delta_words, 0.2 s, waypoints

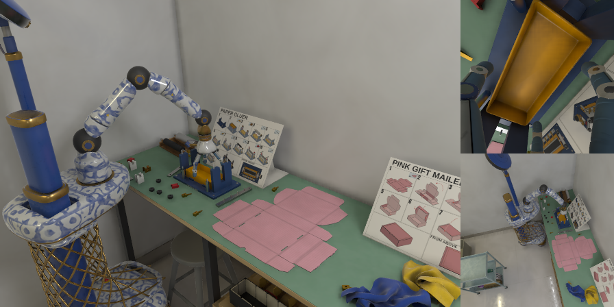R -153 847 1646, 0 100 0, 73 0 68, 141, tips 0 -78 147, 68 39 146, -68 39 146. Base. Camera 915, -2 43 90, 100 6 0

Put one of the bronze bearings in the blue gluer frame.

R right 1 up 3 close 3t500503500i497498500m503498500
